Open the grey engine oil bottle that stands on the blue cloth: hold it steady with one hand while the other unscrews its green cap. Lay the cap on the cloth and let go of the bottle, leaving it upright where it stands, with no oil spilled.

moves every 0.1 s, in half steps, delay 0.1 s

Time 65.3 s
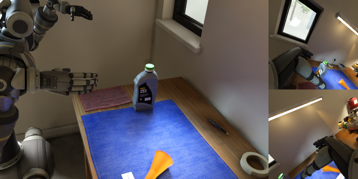C533 R465589401550529582586491450081t513490603i518589604m503590605r489590602l476588586e397653362 L436598565545535418411512456080t513510603i518411604m503411605r489410602l476412586e350651597

hold
R511504505507498504500t500503501i500497501m500496500r500496500l500497501 L507502499503502499500
R528510512520492510500t500507501i500493501m500493500r500493500l500495503 L516506499509504495500
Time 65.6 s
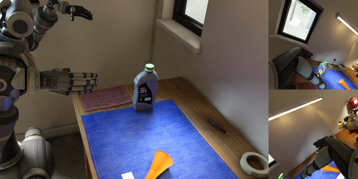C533 R465589401550529582586491450081t513490603i518589604m503589605r489590602l476588586e397653362 L436598565545535418411512456080t513510603i518411604m503411605r489410602l476412586e350651597

R549518522535486520500t500510501i500490501m500490500r500490500l500493504 L529512496516506495500
R565526532548482526500t500506500i500495500m500495500r500495500l500494503 L537516494521508493500
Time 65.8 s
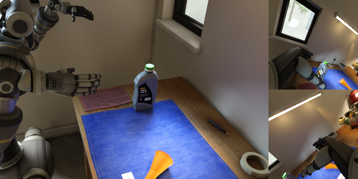C533 R469590403546523586588500453077t513495605i518583606m503584605r490584602l476584588e398653362 L439599565544538419410516458080t513510603i518411604m503411605r489410602l476412586e350650597

R572530540556482530500t500504500i500496500m500495500r500495500l500498501 L540516491525510490500
R573530543558484531500i500499500m500499500r500496500l500498501 L539518488527510491500
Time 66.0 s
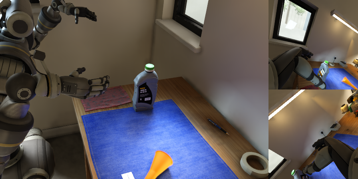C533 R476592407537510592591517461068t513499604i518580605m503580605r490580602l476580590e399653362 L443601564543544421410522463080t513510603i518411604m503411605r489410602l476412586e352649598

R571530542556484532500t500514501i500493501m500496500r500497500 L537518485528508489500
R570530544556484532500t500502500i500499500m500498500r500499500l501500500 L534518481526508488500
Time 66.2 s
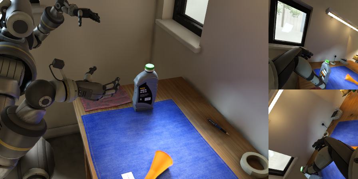C533 R483595412532494595589535472066t513501605i518578606m503579605r490578602l476580590e401653362 L447603563542550424409528469080t513510603i518411604m503411605r489410602l476412586e354647599

R569530545557486535500t500505500i500498500l501499500 L532520480525508490500
R566530548556488536500t501515499i500492500m500495500e528488498 L532520480525506490500
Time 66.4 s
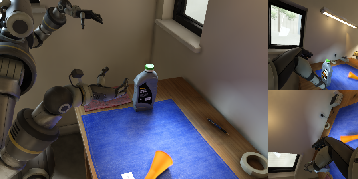C533 R491597417527478594585550487058t513506605i518576606m503577605r490577602l477579590e404652362 L450605561542555428410535475080t513510603i518411604m503411605r489410602l476412586e356646600

R564528547556488536500t500497500i500501500m500499500e530486497 L529520478526506488500
R561528548555490538500l500499501 L528520476526508488500
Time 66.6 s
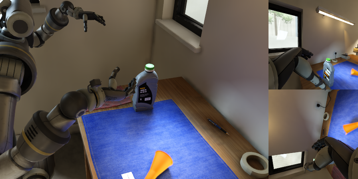C533 R498600422527463589578563502048t513513605i518572606m503575605r490577602l477578590e407651362 L454608559542560432411541480080t513510603i518411604m503411605r489410602l476412586e359646600

R561528548552492539500i500505499m500502500 L529520477525508490500
R558524549552492539500t500495499 L528520476525508490500
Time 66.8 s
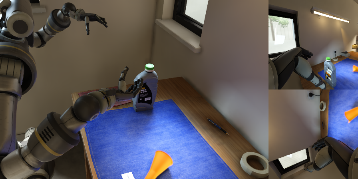C533 R505603426530450581568571519058t513505605i518576606m503576605r490577602l477578590e411650362 L457610556543565437412546487080t513510603i518411604m503411605r489410602l476412586e362646600

R556522550551492541500l500501500 L527520473526508488500
R554524549550492543500l500501500 L527520473526506488500
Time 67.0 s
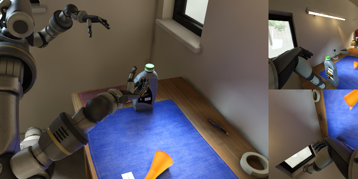C533 R511605431536439571557575535061t513503605i518576605m503576605r490577602l477577591e416648362 L460612554544569442414550495080t513510603i518411604m503411605r489410602l476412586e365646600

R550522547549492546500 L527520473525506490500
R549520546549494546500 L525520472525508490500
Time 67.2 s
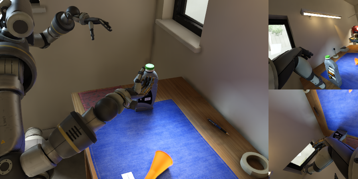C533 R517607436545434560543575551062t513502604i518576605m503576605r490577602l477578591e421646363 L463615551545572448416554501080t513510603i518411604m503411605r489410602l476412586e368647599

R547520545546494547500 L523518471526508488500
R544520546545494549500 L523520471526508488500
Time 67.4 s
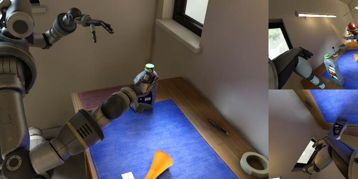C533 R522609441555432549529570565062t513502604i518576605m503576605r490577602l477578591e426644364 L465617548547575454418557509080t513510603i518411604m503411605r489410602l476412586e371647599

R541518543545494549500 L524520469525508490500
R540516542544492551500 L524520469525508490500
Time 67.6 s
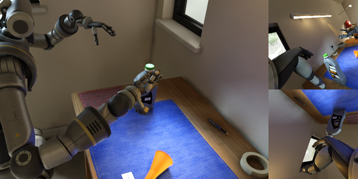C533 R528611445566436539516563576062t513502604i518576605m503576605r490577602l477578591e432642366 L468619545549577459421559517080t513510603i518411604m503411605r489410602l476412586e374648598

R540516542543492553500 L523520471528508489500
R538514541541492552500 L523520471528508489500
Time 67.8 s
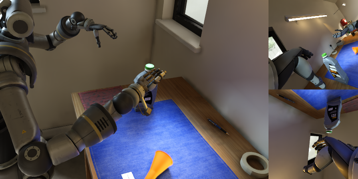C533 R532612449576443531503551586062t513502604i518576605m503576605r490577602l477578591e437640368 L471621542551579466424560525080t513510603i518411604m503411605r489410602l476412586e378649597

R536512540541492552500 L521520470525508490500
R535512542540492553500 L520522468525508490500
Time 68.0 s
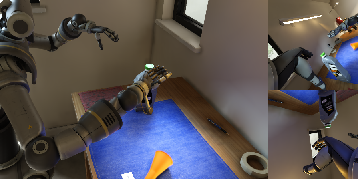C533 R537614453585454525492536593062t513502604i518577605m503576605r490577602l477578591e441636370 L473623539553580472427560534080t513510603i518411604m503411605r489410602l476412586e381649596

R533510541540494555500 L520522468525508490500
R531508540540494555500 L520520470525508490500
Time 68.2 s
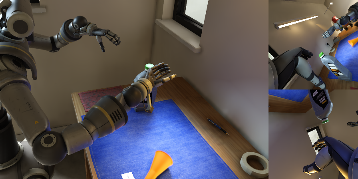C533 R541616457592468521484519597062t513502604i518577605m503576605r490577602l477578591e446633372 L475626536555580478430559541080t513510603i518411604m503411605r489410602l476412586e384650594

R528506538540496553500 L520520472525508490500
R526506542539498553500 L520522472525508490500
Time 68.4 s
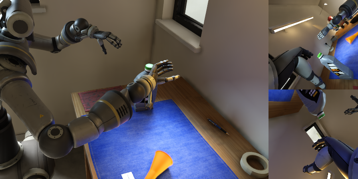C533 R544617461597484520480500598062t513502604i518577605m503576605r490577602l477578591e451629374 L478628533558580484434557549080t513510603i518411604m503411605r489410602l476412586e387651593

R523506543538502554500 L520522470526508488500
R521504544538506554500 L520522470526508488500
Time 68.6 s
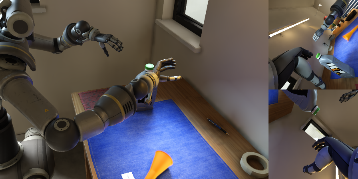C533 R547618466598501519482482597062t513502604i518576605m503576605r490577602l477578591e454625377 L480630530560579490438555556080t513510603i518411604m503411605r489410602l476412586e390651592

R515504546539512553500 L517522470525508490500
R514504549538516554500 L517522470525508490500
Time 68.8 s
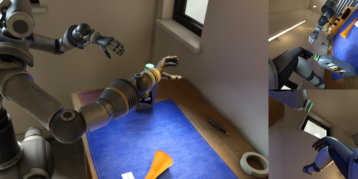C533 R549619470597518517490466593062t513502604i518576605m503576605r490577602l477578591e458620381 L482632527564577495442552563080t513510603i518411604m503411605r489410602l476412586e393652590

R509502549536520554500 L517522470526508488500
R505498549532524552500 L519522471526508488500
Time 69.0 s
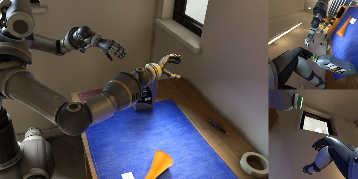C533 R551620476593535514504452588062t513502604i518576605m503576605r490577602l477578591e462616385 L484635524566575501446548569080t513510603i518411604m503411605r489410602l476412586e395652588

R498498550530528553500 L516522472525508490500
R492496552528532552500e531466555 L516522472525508490500
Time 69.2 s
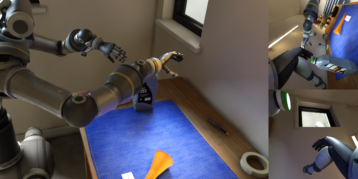C533 R551620481586550511522445580062t513502604i518577605m503576605r490577602l477578591e465613389 L486637521570572506450543575080t513510603i518411604m503411605r489410602l476412586e397653587

R486496551526534551500 L516522472525510490500
R481496548523538552500 L516522472525510490500
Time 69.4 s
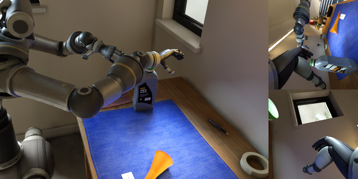C533 R549620486576565507542443571062t513502604i518577605m503576605r490577602l477578591e469609395 L488639518572568510454537580080t513510603i518411604m503411605r489410602l476412586e400653585

R475496546520540550500 L515524474525510490500
R470496548519542547500 L515524474526508488500
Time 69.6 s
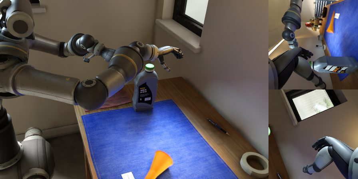C533 R547621491563578503562448558062t513502604i518577605m503576605r490577602l477578591e472607402 L489642515575564513458531585080t513510603i518411604m503411605r489410602l476412586e402653584

R465494548517546546500 L515524474526508488500
R460496545515548546500e516472584 L513524473525510490500
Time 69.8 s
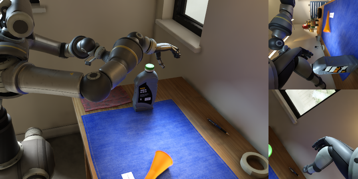C533 R543620496549587501578456544062t513502604i518577605m503576605r490577602l477578591e474605410 L491644512579559517462524589080t513510603i518411604m503411605r489410602l476412586e403654582

R454498544515550543500e509472585 L514524476525510490500
R448498541512552539500e507476586 L512522475525510490500
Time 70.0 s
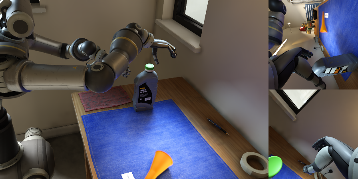C533 R538620501533594498591469527062t513502604i518577605m503576605r490577602l477578591e476602419 L493647510581555520466517593080t513510603i518411604m503411605r489410602l476412586e405654581

R449498540509550536500e502482581 L512520477523508489500
R455498533507544530500 L510520480520508492500
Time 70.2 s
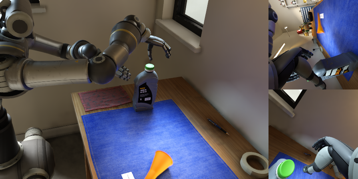C533 R532620505519598498598481507062t513502604i518577605m503576605r490577602l477578591e477599428 L494649507584549522470510595080t513510603i518411604m503411605r489410602l476412586e407654579

R463498526505534525500 L508514484517506493500
R468498520505526521500 L506512487512504495500
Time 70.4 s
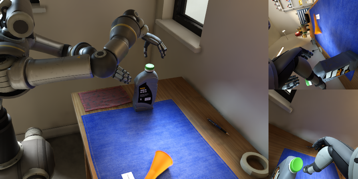C533 R527620509508600498599492492062t513502604i518577605m503576605r490577602l477578591e477598436 L495651505586545522473504596080t513510603i518411604m503411605r489410602l476412586e408654578

R480500513503518513500 L504508491508502497500
R493502505 L502504496503502499500
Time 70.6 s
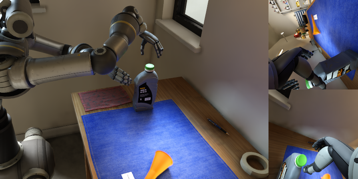C533 R523620511501600500599499483062t513502604i518577605m503576605r490577602l477578591e476597440 L496652504587543523474501597080t513510603i518411604m503411605r489410602l476412586e409654577

hold
hold
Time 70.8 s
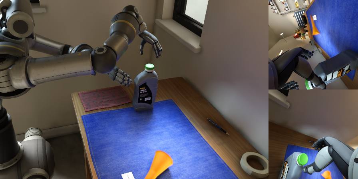C533 R523620511500600500598500481062t513502604i518577605m503576605r490577602l477578591e476597442 L496652504588542523474500597080t513510603i518411604m503411605r489410602l476412586e409654577

Rt500501500i500499500l500501500 L502502501500500500500
R500508500500502500500t500502500r500497500l500498501 L517512506t500497501i500503501m500504500r500504500l500503501
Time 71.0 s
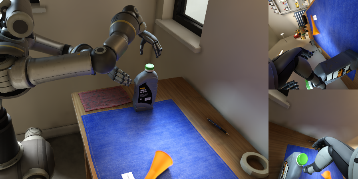C533 R523620511500600500598500481062t513502604i518576605m503576605r490577602l477578591e476597442 L496652504588542523475500597080t513510603i518411604m503411605r489410602l476412586e409654577

R500514500500506500500t500510501i500495501m500498500l500497501 L530522511t500496501i500505501m500505500r500505500l500503502
R500520500500508500500t500502500i500498500m500499500r500499500l500499500 L543526512t500495501m500505500r500505500
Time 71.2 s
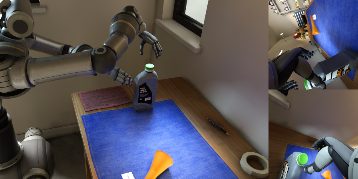C533 R523621511500600500598500480060t513503604i518576605m503576605r490576602l477577591e476598442 L498653505588542523474500597080t513509604i518413605m503413605r490412602l477414587e409654577

R499524502500512500500t500505500i500497500m500499500r500499500l500499500 L549526513t500495500i500505500m500505500r500505500
R499528502500516500500t500498500i500500499m500498500 L547524512t500495500i500505500m500505500r500505500l500502501
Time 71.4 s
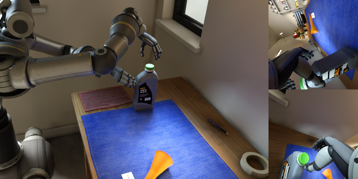C533 R523623511500600500597500477054t513507605i518573605m503575605r490575602l477576591e476599442 L503656506588542523474500597077t513506604i518416605m503416605r490415602l476415587e410654576

R500530500500518500500t500498500 L540520513t500495500i500505500m500505500r500505500l500504502
R500530500500520500500i500501500l500499501 L531514509t500495500i500505500m500505500r500505500
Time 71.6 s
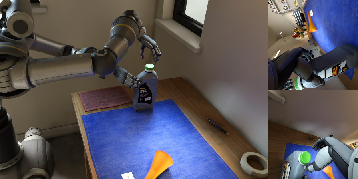C533 R523626511500600500596500471054t513507605i518573605m503574605r490574602l477576591e477600444 L508659507588542523474500597070t513502604i518420605m503419605r490419602l477416588e411654575

R500530500500518500500 L521510506t500495500i500499500m500505500r500505500
R500526500500516500500l500500501 L512506504t500495500i500499500m500505500r500505500l500503501
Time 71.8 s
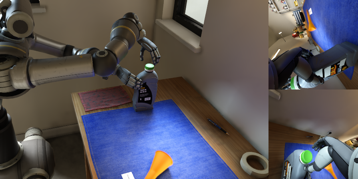C533 R523630511500600500593500464055t513506605i518573605m503573605r490574602l477576591e477602445 L511660508588542523475500597065t513499604i518422605m503422605r490422602l477418589e413653574

R500524500500512500500e499506506 Lt500495500m500501500r500501500l500503501
R500522500 Lt500495500m500499500r500499500
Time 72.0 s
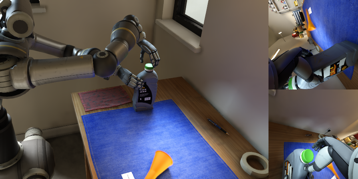C533 R523632511500600500591500458055t513506605i518573605m503573605r490574602l477575592e476603446 L512660508588542523475500597061t513496604i518420605m503424605r490424602l477420590e413653574

R500518500500502500500 Lt500495500l500503501
R500514500 Lt500495500l500506502
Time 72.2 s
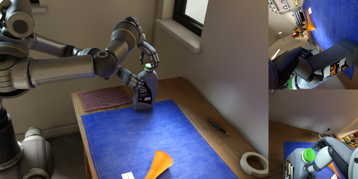C533 R523635511500600500590500457055t513506605i518573605m503573605r490574602l477574592e476604446 L512660508588542523475500597059t513493604i518421605m503423605r490423602l477422590e413653574

R499510502 Lt500496500l500509501
R499506502 Lt500496500
